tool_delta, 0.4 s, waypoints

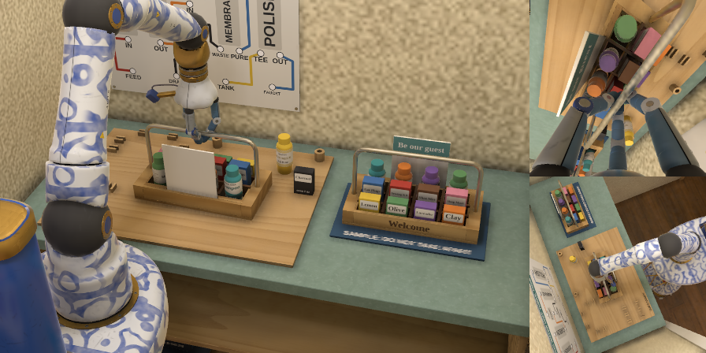R -174 935 1456, 0 100 0, 33 0 95, 0, tips 0 -6 146, 5 4 146, -5 4 146. Base. Camera 1091, -2 58 81, 100 3 0

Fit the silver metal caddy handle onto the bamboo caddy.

R500500500500500500500t500495497i501501496m498500496
